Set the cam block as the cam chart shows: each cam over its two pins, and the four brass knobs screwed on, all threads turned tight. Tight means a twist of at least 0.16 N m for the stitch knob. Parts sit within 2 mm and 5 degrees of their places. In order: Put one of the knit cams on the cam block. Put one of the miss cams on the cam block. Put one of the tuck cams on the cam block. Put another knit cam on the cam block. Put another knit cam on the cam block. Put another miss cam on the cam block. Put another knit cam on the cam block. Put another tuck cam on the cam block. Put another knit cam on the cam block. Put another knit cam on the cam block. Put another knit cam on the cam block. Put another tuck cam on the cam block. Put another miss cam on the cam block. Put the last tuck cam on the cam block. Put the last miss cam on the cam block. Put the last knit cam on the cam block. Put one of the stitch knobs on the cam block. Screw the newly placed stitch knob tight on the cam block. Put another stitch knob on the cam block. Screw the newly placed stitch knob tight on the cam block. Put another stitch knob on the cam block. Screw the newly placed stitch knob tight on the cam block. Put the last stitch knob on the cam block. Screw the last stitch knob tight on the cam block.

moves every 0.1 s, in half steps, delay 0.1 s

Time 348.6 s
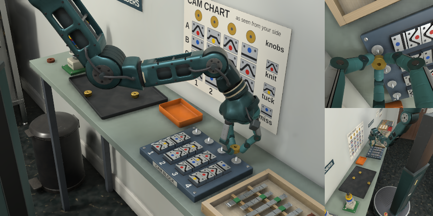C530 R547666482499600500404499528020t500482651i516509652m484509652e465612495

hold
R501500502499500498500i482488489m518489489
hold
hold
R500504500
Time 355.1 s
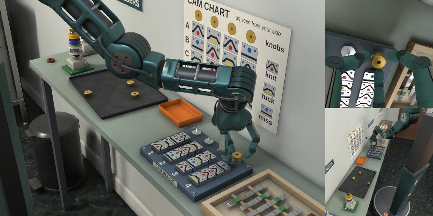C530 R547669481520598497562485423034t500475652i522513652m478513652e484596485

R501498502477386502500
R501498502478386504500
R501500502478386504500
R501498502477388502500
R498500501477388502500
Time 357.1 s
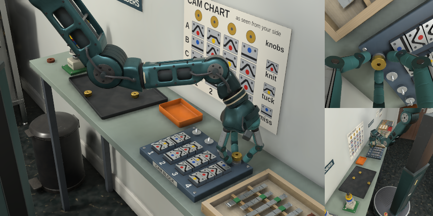C530 R548669481501600500411501546034t500475652i522513652m478513652e466612496

R500500500500504500500t500501500i499499500m501499500
R499498498500510500500t500507500i494497500m506497500
R500498500500520500500t500509500i493496500m507496500
R500500500501532497500t500504499i495497498m505497498
R498500501500556496500t500508496i489494494m512493494
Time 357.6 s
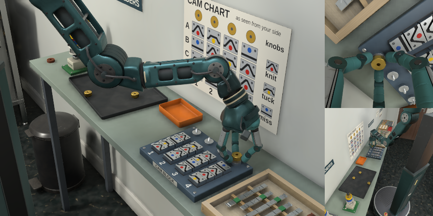C530 R548669481501600500417501556023t500481653i517510652m482510653e467612497

R498500501501578493500t500511494i485491492m516491491
R498500501504600489500t500510495i489494494m513492493
R498498501507614486500t500511495i488493494m514491492
R498500501508620485500t500512495i486492493m516490491
R498500501510618484500t500513494i486492492m517490490
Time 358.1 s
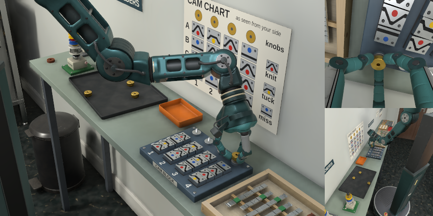C530 R547670482510599499487502599020t500481651i515509651m483510652e475606500

R500498500515618484500
R500498500518618487500m517489490
R502498499520618491500
R502498499523618493500
R501498497524618495500
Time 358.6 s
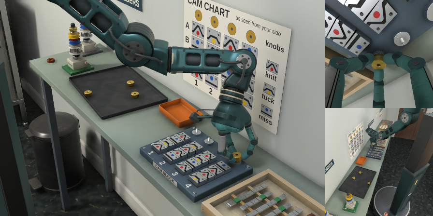C530 R547670482519598497581486557020t500482651i515509651m483510652e487595496

R501498497524618495500
R501498497524618495500
R501500497524618495500
R501500497524618495500t500511495i484491491m518489489
R501500497524620495500
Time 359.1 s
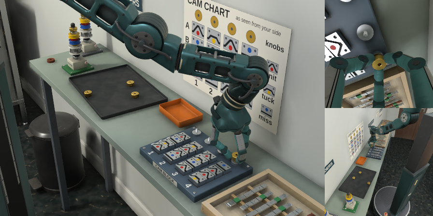C530 R547670482519598496580483443020t500483651i516509652m484509652e488592486

R501500497524620495500
R501500497523618498500i483490490m516490490
R501500497521618503500
R501500497520620506500
R501500497517622507500
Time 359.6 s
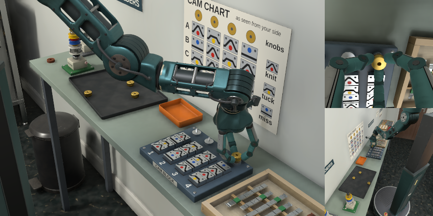C530 R548670482513599497496498400020t500482651i516509652m485509651e475604484

R501500497513622509500m515491492
R502500499509622509500
R500500500506620508500
R499500498504614505500i485491491m515490491
R500500500502608504500
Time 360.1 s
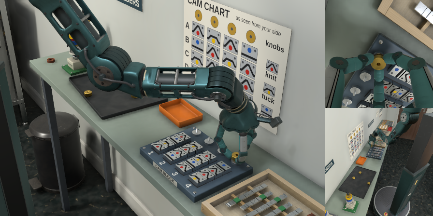C530 R548670481501600500409500458020t500481651i515509651m484509651e466611490

R500498500500576500500
R500498500498534496500
hold
Ri486491492m515490492
Rt500508496i491494495m510493495
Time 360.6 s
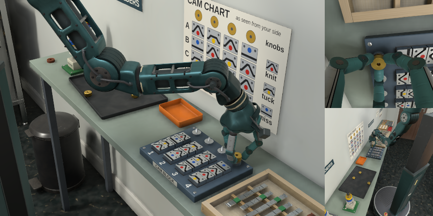C530 R548670481500600500400500501020t500481651i515509651m484509651e465613493

Ri491494496m510493495
Rt500505498i494496497m507495497
R500496500500496500500t500501499i498499499m502499499
R500494500500486500500t500499500i500500499m499500500
R500494500500468500500t500499500i501500500
R500494500499444498500t500498500i501501500m499501500
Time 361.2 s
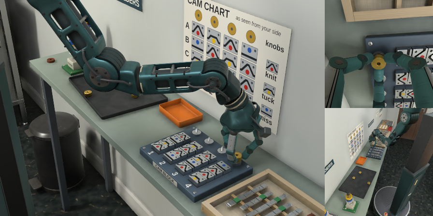C530 R548669481500600500400500493024t500480652i517510651m483510652e465612492

R497494499497416495500t500498500i501501500m498501500
R497496499496394491500t500498500i502501500m497501500
R499500498493386490500
R501500497490384489500t500499500i502501500
R500500500488384488500t500499500i502501500m499501500
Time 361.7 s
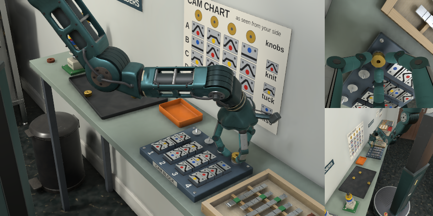C530 R547668481507600498440503420029t500477652i519511652m480512652e470608486

R500500500485384487500t500498500m499501500
R498500501482386491500i502501501
R498500501481386493500m499501501
R500500500479386497500t500499501
R502498499478388500500
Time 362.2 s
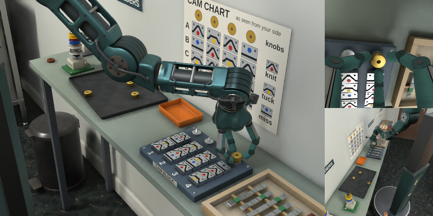C530 R547668481520598497550487414034t500475652i522512652m478513653e482598484

R501498502478386504500
R501498502478386504500
R501498502478388504500
R501500502478388504500
R501500502477386502500
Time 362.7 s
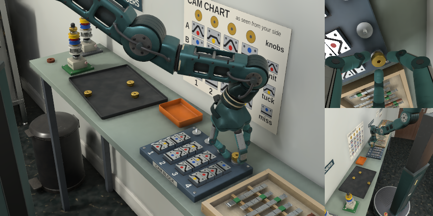C530 R548668481520598497598480493034t500474653i522512652m478513653e490590491

R499500503477388502500
R498500501476388505500
R500500500477388507500
R500500500480386509500
R500500500482386513500
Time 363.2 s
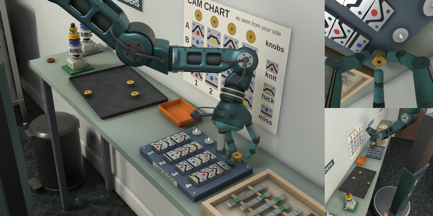C530 R548668482518598498554492584034t500474653i522513652m478513653e480602499

R500502500485386514500
R500504500487386515500
R500506500492386515500
R501506497493398512500
R501504497496442506500
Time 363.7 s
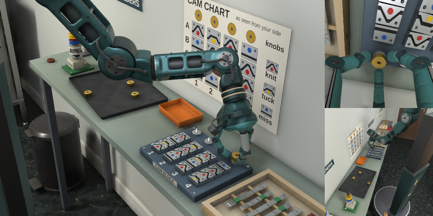C530 R548669482505600500454503589034t500474653i522512652m478513653e470610499

R499502498498482501500
R500500500500498500500
hold
hold
R498500501500504500500t500505500i497498500m504498500
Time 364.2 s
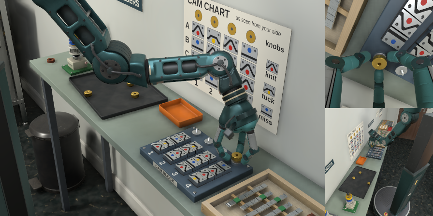C530 R548669481504600499440503580034t500474653i522513652m478513653e469610498

R496500502502510499500t500510500i492495500m509495500
R498500501501520497500t500503499i497498499m504498499
R500500500500532496500t500508497i490494496m511494495
R498502501504554494500t500512494i485491492m516491491
R498500501506578490500t500515493i483490490m519489489
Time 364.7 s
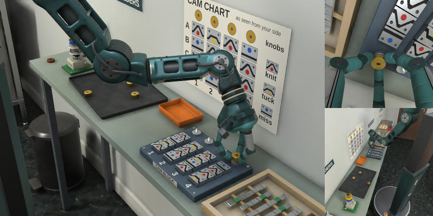C530 R547669482506600499457503590022t500480652i516509651m483510652e471609499

R498500501509600487500t500512495i487492493m515491492
R498500501511612486500t500510495i489494494m513492493
R498498501514618487500
R500500500516618488500t500512494i488493493m516490491
R500500500520618491500t500513494i486492492m518489489
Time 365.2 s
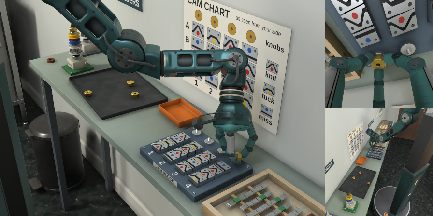C530 R547670482518598497559491581020t500482651i515509651m483510653e482600499

R500498500523618493500t500513494i485491491m519488488
R500498500524618495500m519488488
R499498498522618496500m519488488
R499498498522618496500t500511496i486492493m517489490
R499498498524618495500t500512495i484490491m519488489
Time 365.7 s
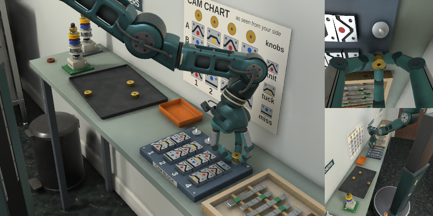C530 R547670482519598496598480494020t500482651i516509651m484510652e491590490

R499500498524618495500i483490490m519488488
R499500498524616495500m518489489
R500500500523616498500i482490489m518489489
R500500500524618500500
R500500500521620503500
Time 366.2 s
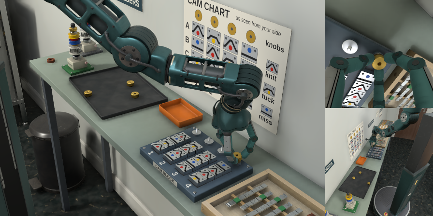C530 R547670482517599497539490408020t500482651i516509652m484509652e480600484

R500500500519620507500
R500500500515620508500m516490491
R500500500513622509500
R500500500509622509500
R500500500506620508500
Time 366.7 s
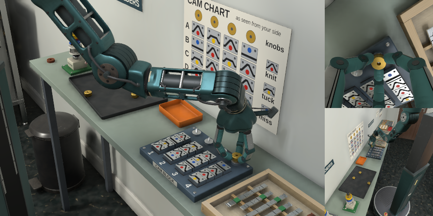C530 R548670481503600499427502432020t500481652i516509651m485509651e469609487

R500500500503614505500
R498500501501606502500
R501498502500574500500
R501498502497534499500
hold
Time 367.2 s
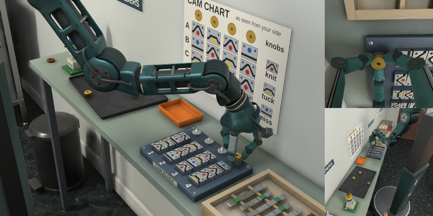C530 R548670481499600501400499501020t500481652i515509651m484509652e465612492

hold
R500498500499496498500t500512494i486491491m515490491
R500498500499488498500t500506498i493496497m507496497
R500496500499470498500t500499500i500500501m500500501
R498494501497450499500i501500500m499500500
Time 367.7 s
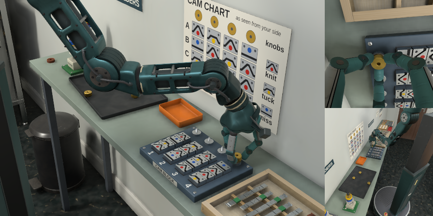C530 R548670482500600501400500495021t500481652i516509652m484509652e465612492

R498494501496420495500t500498499i501501499m499501499
R497496499497396493500t500498499i501501499m498501499
R499498498495386489500t500497500i502501500m497502500
R500498500492384488500t500497500i502501499m497502500
R500500500489386487500i502501500m497502500
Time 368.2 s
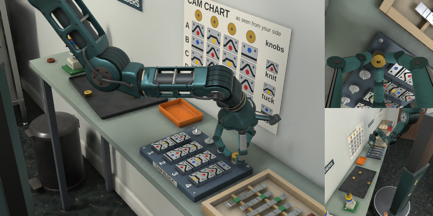C530 R547669482508600498446502416029t500476652i519511652m481511652e470609486

R500500500485386487500
R500500500481386489500
R500498500481384493500i502501501m499501501
R500498500480386496500t500499501
R500500500479386499500
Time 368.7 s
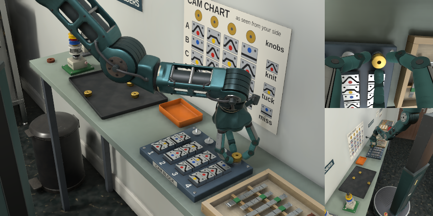C530 R547669481519598497537490408033t500475652i521512652m478512652e481599484

R501500502477388502500
R501498502478388504500
R501498502478386504500
R501498502477386502500
R501500502475388503500
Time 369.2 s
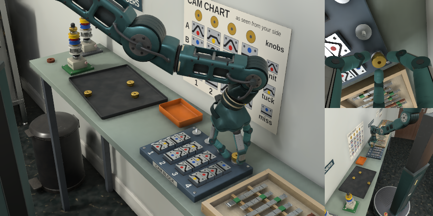C530 R548668482520598498598480499034t500474653i522513652m478513653e490591491

R498502501475388503500
R500500500478386504500
R500500500478386506500
R500500500480388509500
R500500500481388511500
